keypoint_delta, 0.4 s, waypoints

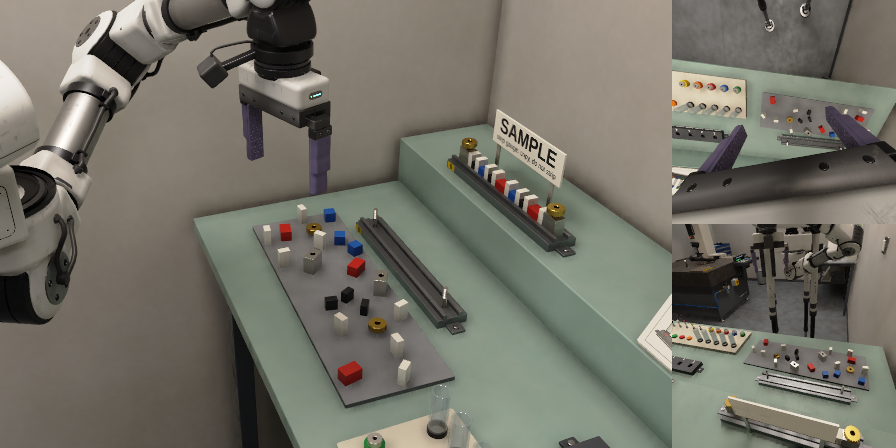R -57 406 803, 0 100 0, -67 0 74, 110. Base. Camera 751, 1 52 85, 100 -1 0

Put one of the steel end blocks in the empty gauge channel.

R500500499 B540497500
